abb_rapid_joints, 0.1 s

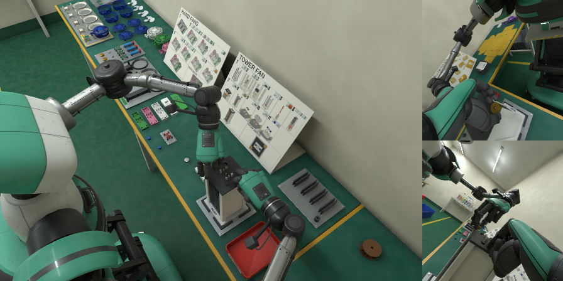R joints 74 64 -73 91 164 -64 -91, 482 -141 241, 0 72 -70, 0 70 72, 0, tips 21 44 80, 17 47 124, 6 43 75, -10 40 66, -22 39 59. L joints 100 20 -83 83 123 -80 -61, 433 -59 254, 1 2 -100, 55 83 2, 26, tips 15 -26 124, 24 -65 125, 7 -68 126, -10 -43 56, -22 -42 51. Torso joints 247. Base. Camera 213 -474 985, 31 53 -79, 84 -55 -4
T_ROB_R: MoveAbsJ [73.7,63.7,-73.4,90.6,163.9,-64.0,-91.4], vmax, fine, tool0;
T_ROB_R: g_MoveTo 0.0;
T_ROB_R: Set_thumb [20.7,43.7,80.5];
T_ROB_R: Set_index [17.5,46.8,124.1];
T_ROB_R: Set_middle [5.9,43.4,74.8];
T_ROB_R: Set_ring [-9.9,40.2,66.4];
T_ROB_R: Set_little [-22.3,38.6,59.3];
T_ROB_L: MoveAbsJ [99.8,19.7,-83.1,82.6,123.0,-80.2,-60.7], vmax, fine, tool0;
T_ROB_L: g_MoveTo 25.9;
T_ROB_L: Set_thumb [14.6,-25.6,124.4];
T_ROB_L: Set_index [24.1,-65.3,125.3];
T_ROB_L: Set_middle [6.7,-67.8,125.6];
T_ROB_L: Set_ring [-10.3,-42.8,56.1];
T_ROB_L: Set_little [-22.2,-41.5,50.7];
Set_torso [247.1];
Set_base [0.0,0.0,0.0];

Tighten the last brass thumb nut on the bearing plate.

T_ROB_R: MoveAbsJ [73.3,63.5,-73.6,90.0,163.6,-64.2,-91.8], vmax, fine, tool0;
T_ROB_R: Set_thumb [21.0,44.2,80.9];
T_ROB_R: Set_index [20.3,34.0,118.4];
T_ROB_R: Set_middle [5.9,43.4,74.7];
T_ROB_R: Set_ring [-9.9,40.2,66.3];
T_ROB_R: Set_little [-22.3,38.6,59.2];
T_ROB_L: MoveAbsJ [104.2,27.7,-88.0,96.0,115.3,-62.9,-32.0], vmax, fine, tool0;
T_ROB_L: g_MoveTo 27.7;
T_ROB_L: Set_thumb [15.3,-24.8,123.8];
T_ROB_L: Set_index [24.1,-65.4,125.3];
T_ROB_L: Set_middle [6.7,-67.9,125.6];
T_ROB_L: Set_ring [-10.4,-43.0,56.1];
T_ROB_L: Set_little [-21.6,-41.7,51.4];
Set_base [-0.3,0.0,0.0];
